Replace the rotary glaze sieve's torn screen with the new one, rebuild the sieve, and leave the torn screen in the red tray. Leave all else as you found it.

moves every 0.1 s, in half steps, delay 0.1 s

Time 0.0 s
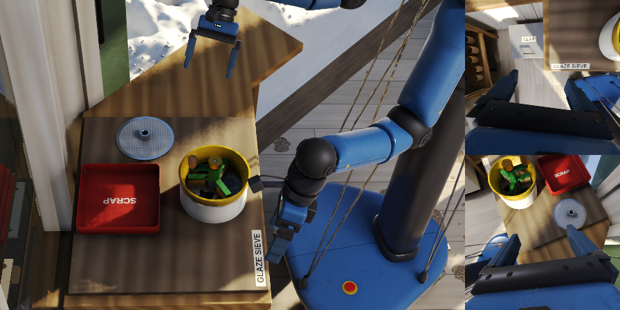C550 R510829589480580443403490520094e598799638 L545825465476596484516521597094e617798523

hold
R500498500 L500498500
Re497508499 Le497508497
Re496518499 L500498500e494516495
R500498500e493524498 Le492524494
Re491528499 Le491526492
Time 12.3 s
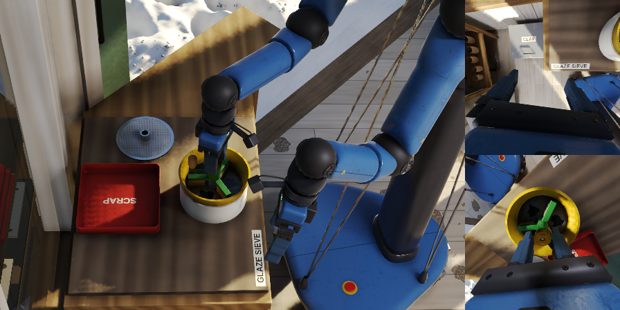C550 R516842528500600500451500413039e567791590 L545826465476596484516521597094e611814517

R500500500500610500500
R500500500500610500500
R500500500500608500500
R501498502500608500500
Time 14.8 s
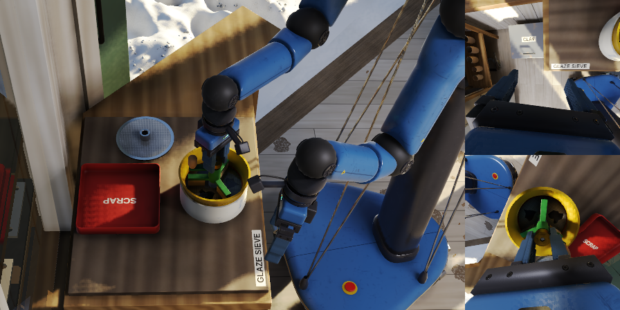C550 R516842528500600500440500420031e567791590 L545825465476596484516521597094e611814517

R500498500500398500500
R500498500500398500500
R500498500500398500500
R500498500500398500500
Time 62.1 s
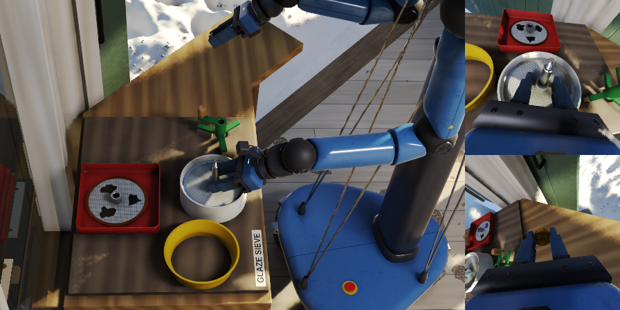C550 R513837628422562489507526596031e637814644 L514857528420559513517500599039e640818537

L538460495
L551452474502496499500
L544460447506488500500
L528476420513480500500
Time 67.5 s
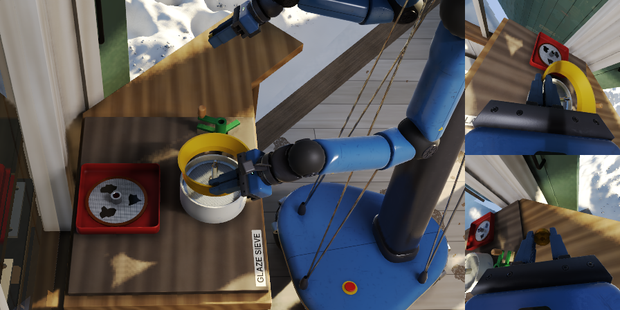C550 R513837628422562489507526596031e637814644 L514834505421560511490470595008e629819533

L502558514
L501532504500502500500
hold
hold
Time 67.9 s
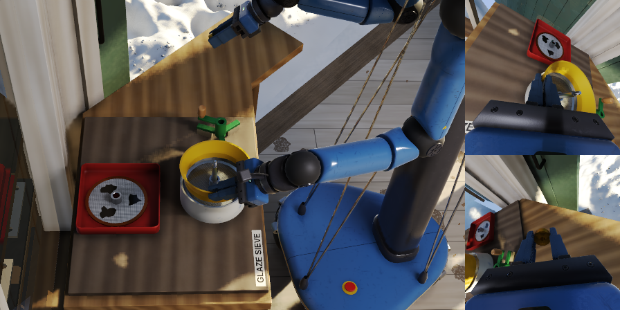C550 R513837628422562489507526596031e637814644 L514845509421560514493469595008e632819535

hold
hold
L498502501509498501500
L496508501516498504500
L497516499
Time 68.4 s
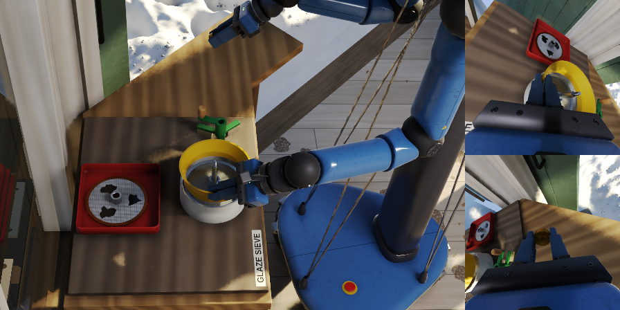C550 R513837628422562489507526596031e637814644 L514845509421559516493465593008e632819535

L499524498
L500526500
L503524501502500499500
L503514501
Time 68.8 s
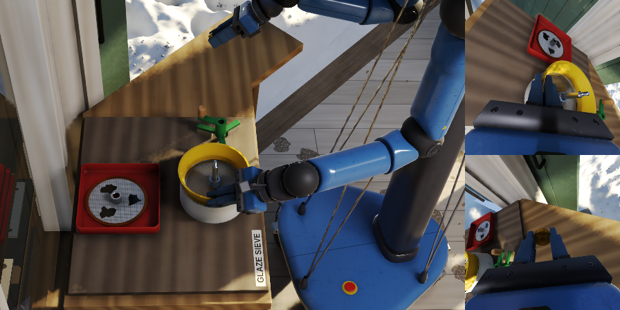C550 R513837628422562489507526596031e637814644 L514850509420558518493463593008e631819535

hold
L500500500
hold
L500500500500500500538
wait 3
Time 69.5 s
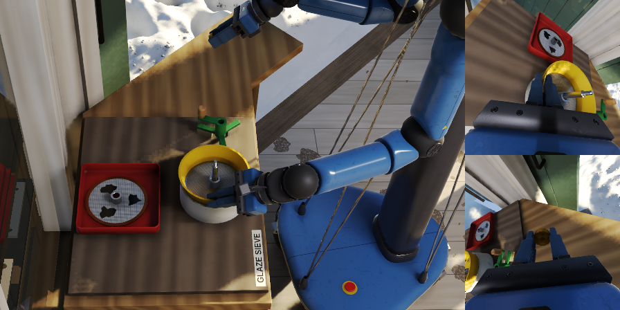C550 R513837628422562489507526596031e637814644 L514851509420558518493462592010e632819535

hold
hold
L504496499
L519474492
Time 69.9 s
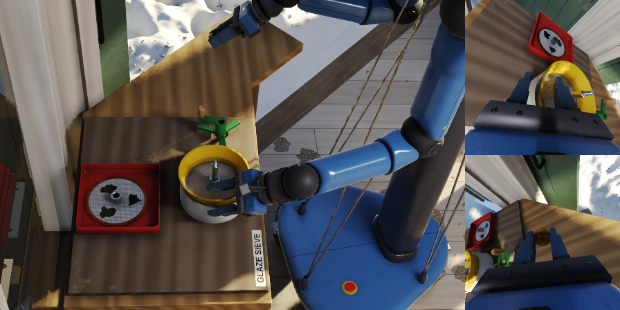C550 R513837628422562489507526596031e637814644 L514852509420558518493462592046e632819535

L534450489498502501500
L534440517494508502500
L527440552490516503500
L515448577487522506500
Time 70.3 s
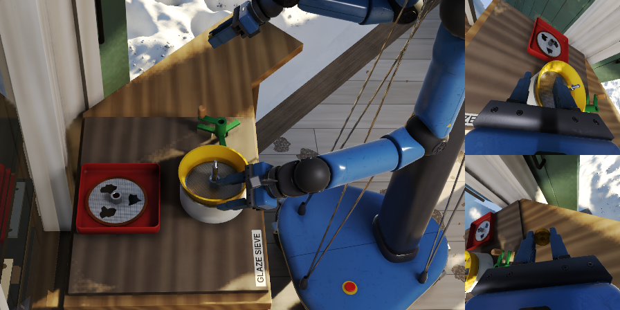C550 R513837628422562489507526596031e637814644 L519843509421558519496464593046e635819537

L507460590485524507500
L505470599485526505500
L506482601485526505500
L505498599485526507500
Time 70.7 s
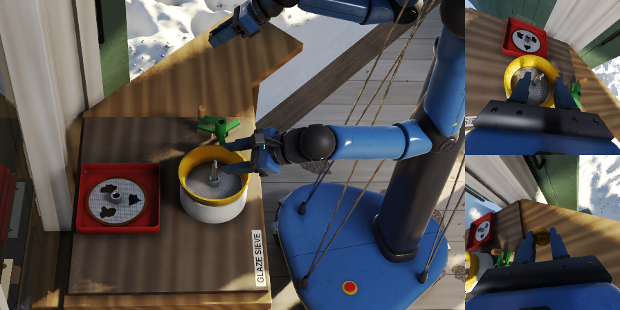C550 R513837628422562489507526596031e637814644 L522833528422557526514475596046e641818538

L507514598485526507500
L508532594485524507500
L507546590487522506500
L506552586487522506500
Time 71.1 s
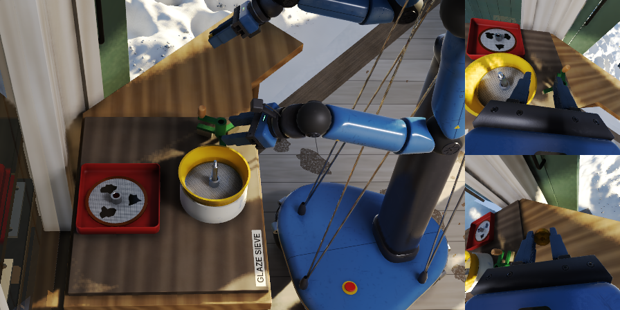C550 R513837628422562489507526596031e637814644 L523836550425557533533488594046e645818536

L506552582487522506500
L506546567489518504500
L505534549492514502500
L502518527
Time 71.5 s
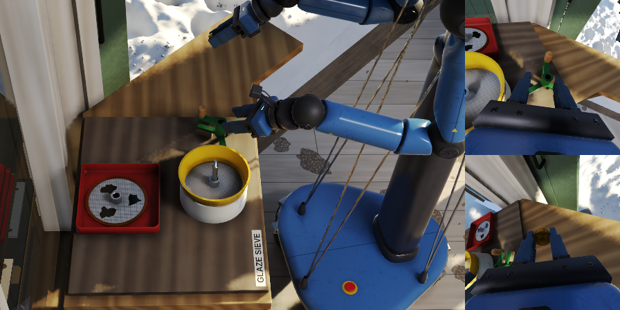C550 R513837628422562489507526596031e637814644 L525847568429558539547499588046e645818533

hold
hold
hold
hold
L489516505
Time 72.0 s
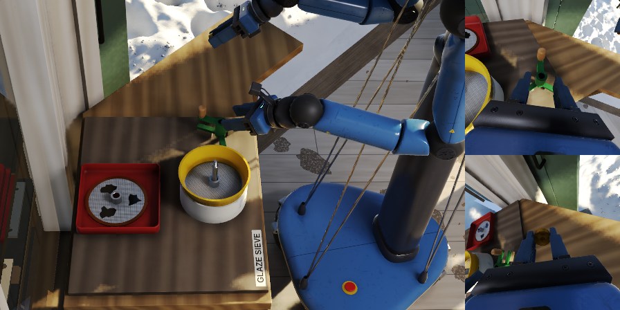C550 R513837628422562489507526596031e637814644 L525849571430558541550500587046e645818533

L478534511
L473538515
L475538514
L476536511
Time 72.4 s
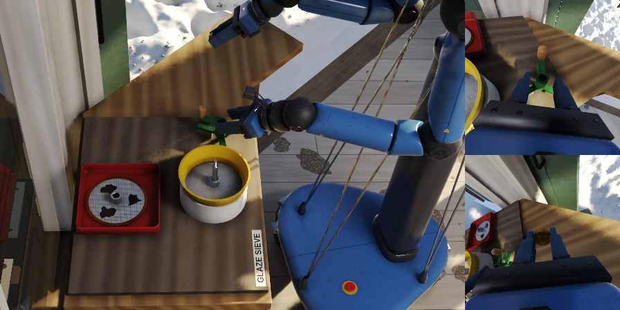C550 R513837628422562489507526596031e637814644 L521855573430558541550500587046e641818533

L480532510497502499500
L490518507
L499504503500500500500
hold
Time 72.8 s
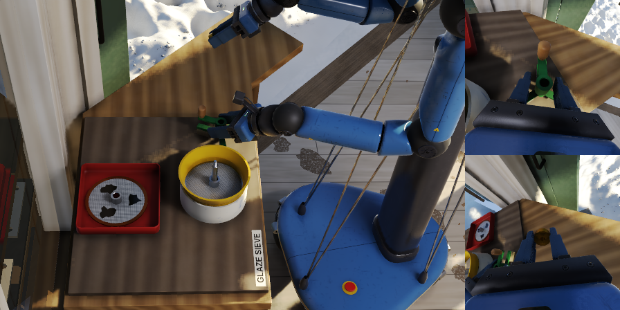C550 R513837628422562489507526596031e637814644 L517862575430559541551500586046e635819534

hold
L500500500500500500460
L500500500500500500460
L500500500500500500460
hold
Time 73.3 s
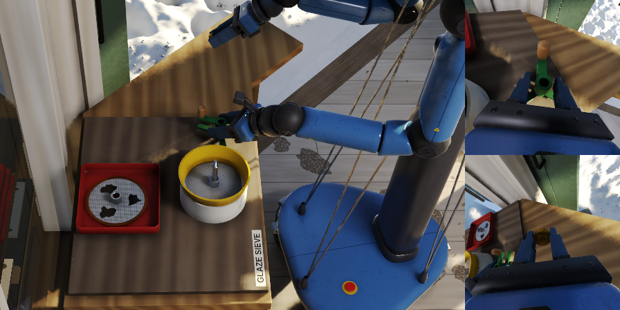C550 R513837628422562489507526596031e637814644 L517862576430559541550500586046e635819534

L500500500500500500460
hold
L500494500
L500464500
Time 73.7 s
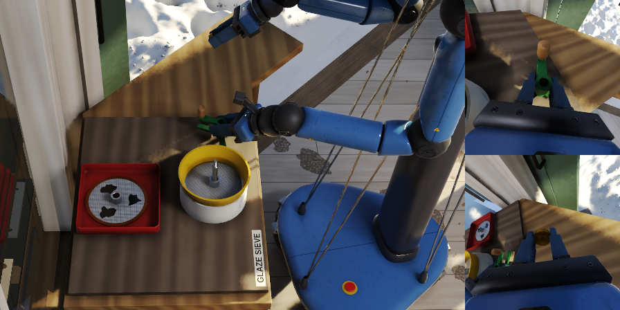C550 R513837628422562489507526596031e637814644 L517862575430559541550500586030e635819534

L500428500
L500404500
L501396496500498500500
L498402473500494500500
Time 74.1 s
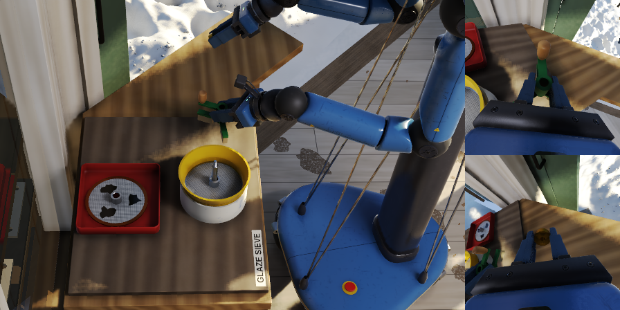C550 R513837628422562489507526596031e637814644 L517845575430559540550500587030e636819534

L494414447500488500500
L491434423501482502500
L490450405501476502500
L490464394500474500500
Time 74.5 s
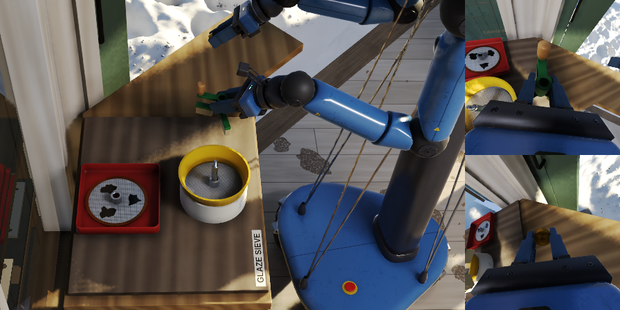C550 R513837628422562489507526596031e637814644 L515828562426559533541500591030e634819535

L490474392500474500500
L491484390500474500500
L490492394498474501500
L492510419498480501500
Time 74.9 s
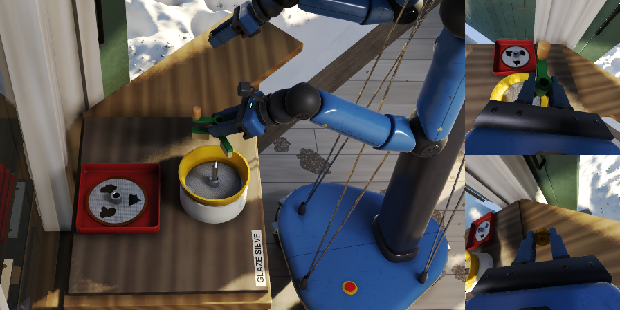C550 R513837628422562489507526596031e637814644 L514823538421559518522500598030e634819535

L495524449500486500500
L499518475
hold
hold
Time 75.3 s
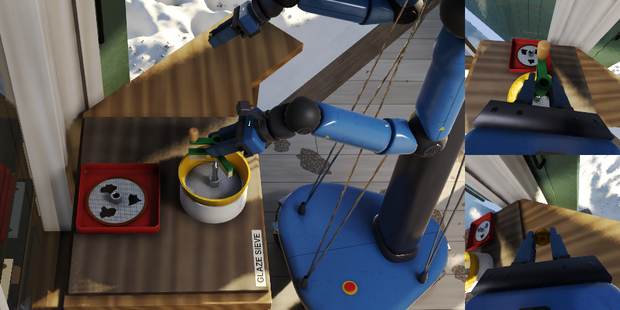C550 R513837628422562489507526596031e637814644 L513826528420559511514500599030e634819535

hold
hold
L500514500
L502528499500498500500
L502532499
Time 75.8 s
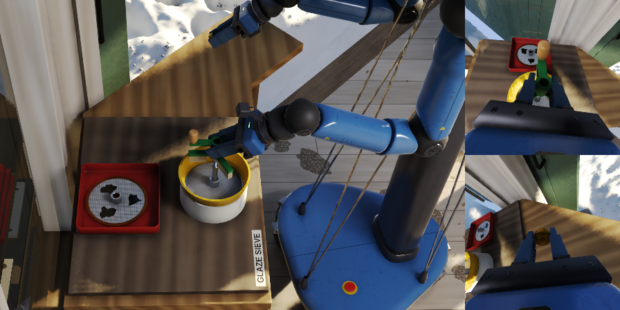C550 R513837628422562489507526596031e637814644 L512829528420559511514500599030e634819535

L503530501
L501530502
L500532500
L500534500
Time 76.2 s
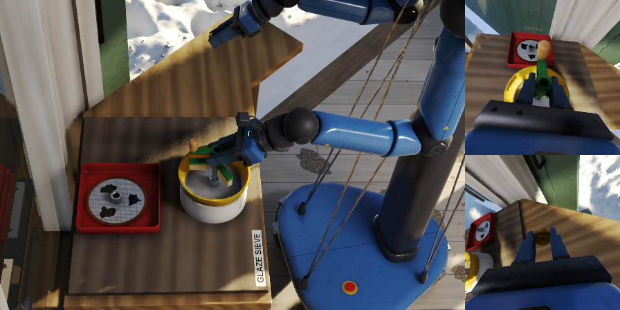C550 R513837628422562489507526596031e637814644 L513836529420559510513500599030e636819536

L502538499
L502542499
L502542499
L502536499
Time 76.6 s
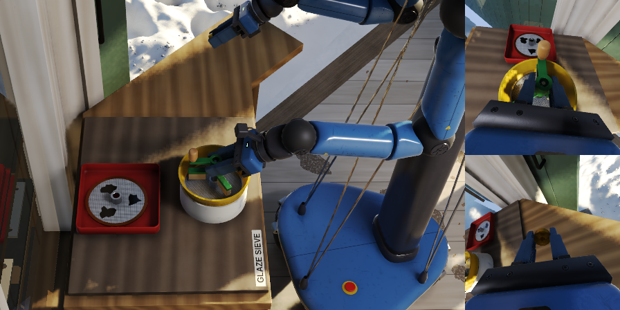C550 R513837628422562489507526596031e637814644 L513845528420559510513500599030e638819536

L502526499
L502512499
hold
hold
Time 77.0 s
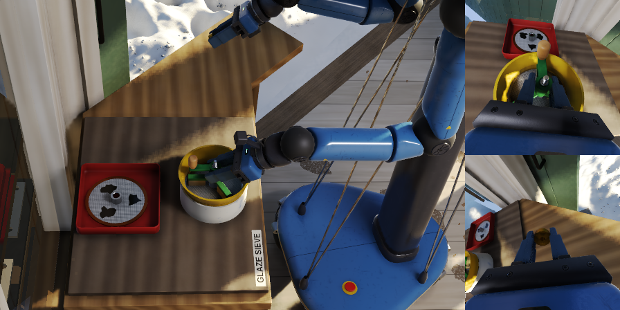C550 R513837628422562489507526596031e637814644 L513850528420559510513500599030e638819536

L502500499500500500513
hold
hold
hold
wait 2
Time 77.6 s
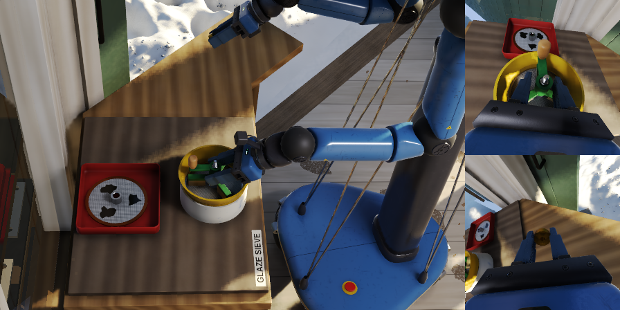C550 R513837628422562489507526596031e637814644 L513850528420559510513500599043e639819536

R501498483503496497500 L508484500
R501494449507488489500 L525460499
R501492422510484484500 L537440491
R503492407511480482500 L543432476500498500500
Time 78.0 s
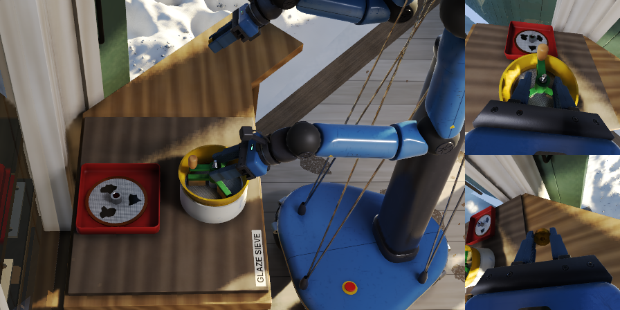C550 R513836620426566487503522598031e634815645 L517844528420559510513500599043e641818537

R503490401512478479500 L534442454501492502500
R502490399514478477500 L514464424501486502500
R502490399514478477500 L502478405501482502500
R502490399512478477500 L498484398499480503500
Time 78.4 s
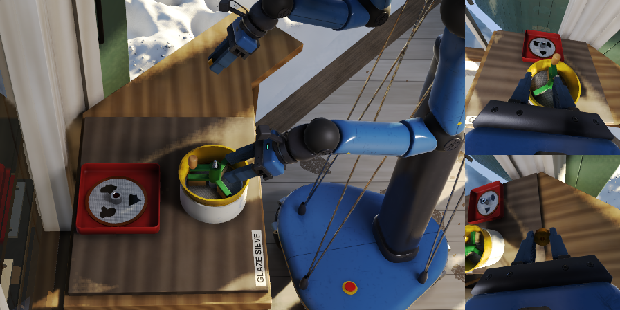C550 R514834599440578484490512599031e616818644 L522833515419558504505500600043e644818539

R502490399512478477500 L498486400499480503500
R503490401512478479500 L501484401499480503500
R505488402512478479500 L501484401499480503500
R505488402512478479500 L501484401499480503500
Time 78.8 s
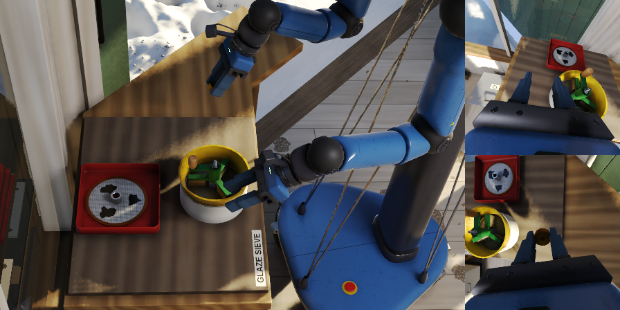C550 R514833576456589484475505597031e597818632 L522830493418556492490500600043e637819538

R503488403512478479500 L503486413501482502500
R503488403512478479500 L502490432501486502500
R503488403514478477500 L499492456499492503500
R504488405514478477500 L500496481498496501500
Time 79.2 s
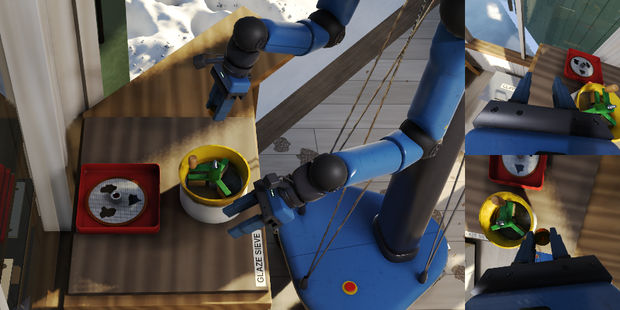C550 R515830554474596488459500591031e582811615 L522827475418555482479500598043e630819534

R504492411512478479500
R504498417512478479500
R503506430511480480500
R504516444509482482500
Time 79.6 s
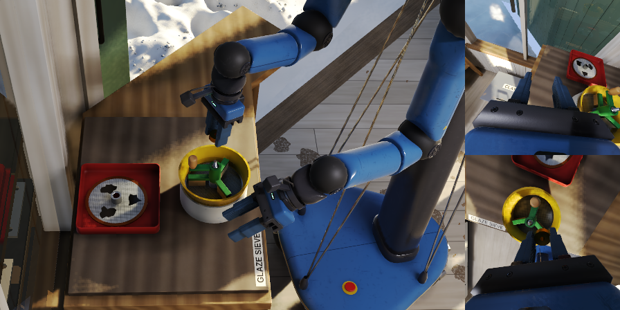C550 R516829535492600496444499583031e571798597 L522827474419555481478500597043e630819533

R503526463507488487500
R502532485503494495500
R501528497
R501514502
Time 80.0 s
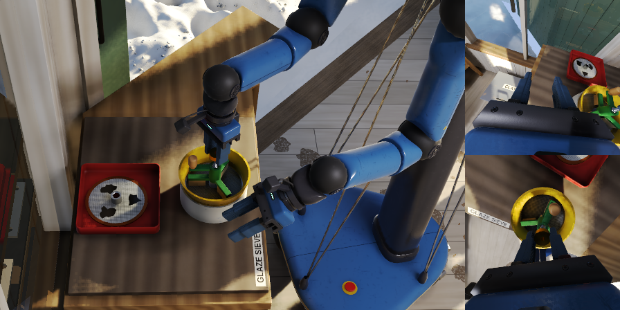C550 R516836528500600500438500578031e566790589 L522827474419555481478500597043e630819533

L501498502
hold
hold
hold
R500504500
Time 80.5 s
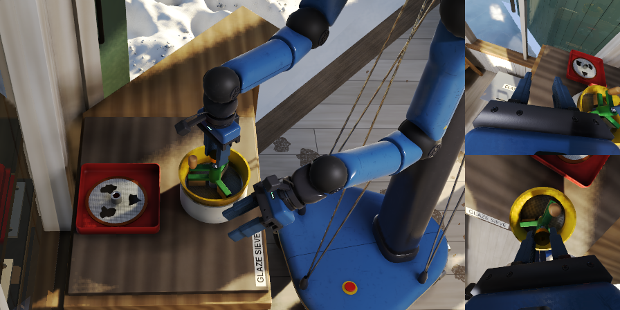C550 R516837528500600500438500578031e567790589 L522827474419555481478500598043e630819533

R498510501
R498512501
R500512500
R502514499
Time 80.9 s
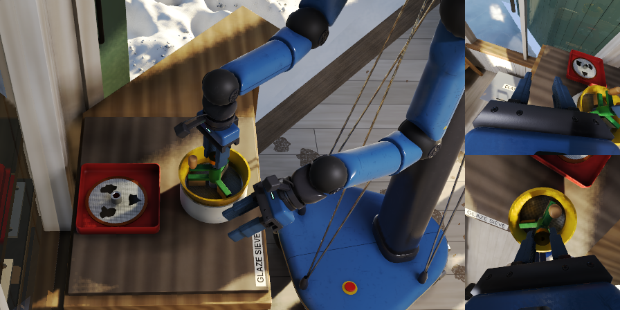C550 R516839528500600500438500578031e566790589 L522827474419555481478500598043e630819533

R500514500
R500508500
hold
hold
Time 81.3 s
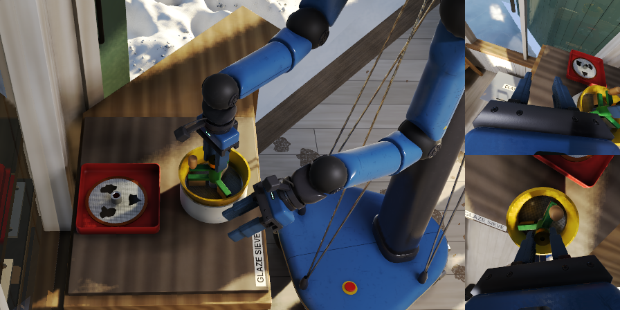C550 R516841528500600500438500578031e567791590 L522827474419555481478500598043e630819533

hold
R500498500500544500500
R500498500500588500500
R500498500500600500500
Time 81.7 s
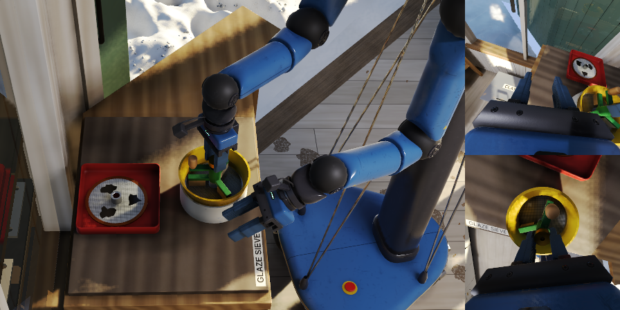C550 R516841528500600500467500594031e567791589 L522827474419555481478500598043e630819533

R500498500500600500500
R500498500500602500500
R500498500500602500500
R500498500500602500500
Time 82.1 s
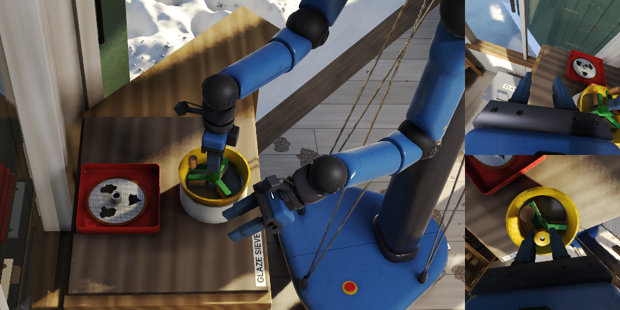C550 R516841528500600500533500594031e567791589 L522827474419555481478500598043e630819533

R500498500500602500500
R500498500500602500500
R500498500500602500500
R500498500500602500500
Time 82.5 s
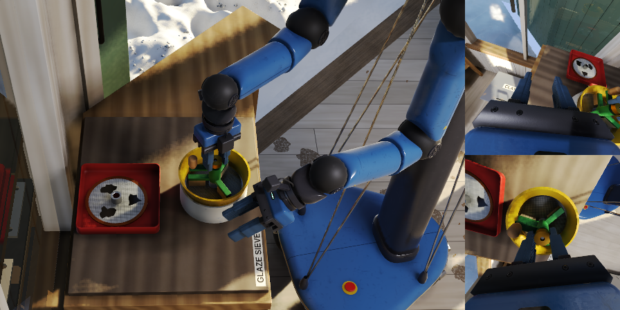C550 R516841528500600500590500544031e567790589 L522827474419555481478500598043e630819533

R500498500500602500500
R500498500500602500500
R500498500500602500500
R500500500500602500500
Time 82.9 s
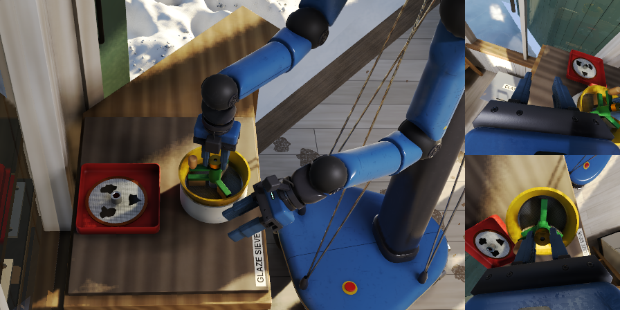C550 R516842528500600500595500467031e566790589 L522827474419555481478500598043e630819533

R500500500500602500500
R500500500500602500500
R500500500500602500500
R500500500501600502500
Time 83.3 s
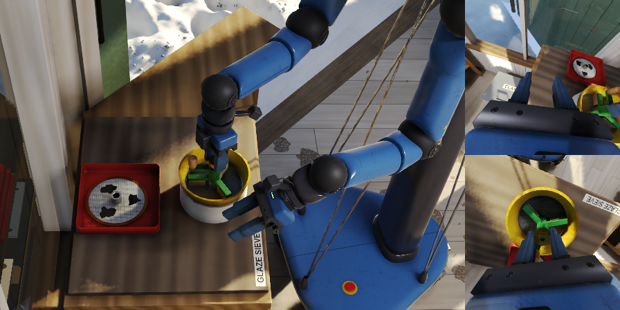C550 R516842528501600500544500410031e566790589 L522827474419555481478500598043e630819533

R500500500501600502500
R500500500500602500500
R500500500500602500500
R502500499500602500500
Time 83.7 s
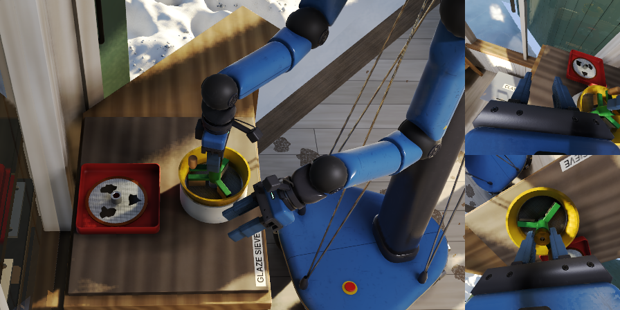C550 R516842528500600500469500405031e566790589 L522827474419555481478500598043e630819533

R502500499500602500500
R500500500500602500500
R500500500500602500500
R500500500500602500500
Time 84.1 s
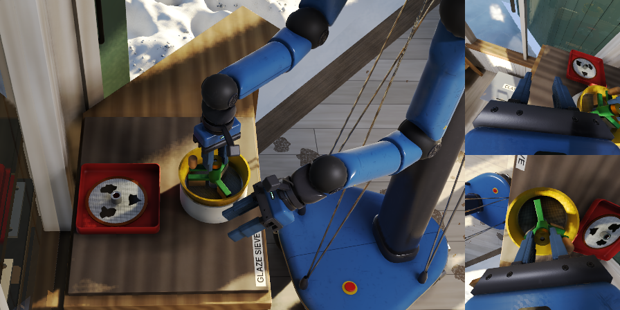C550 R516842528500600500411500455031e567791589 L522827474419555481478500598043e630819533

R500500500500602500500
R500500500500602500500
R500500500500594500500
R500500500500558500500
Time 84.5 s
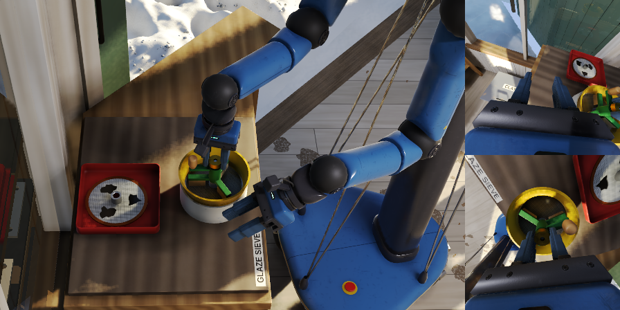C550 R516842528500600500404500530031e567791589 L522827474419555481478500598043e630819533

R500500500500520500500
R500500500500504500500
hold
hold
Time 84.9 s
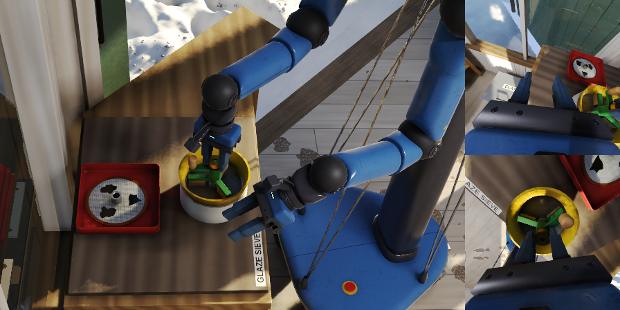C550 R516842528500600500411500546031e567791589 L522827474419555481478500598043e630819533

R500500500500500500510
R500500500500500500508
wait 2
R500500500500492500500
R502498499500456500500
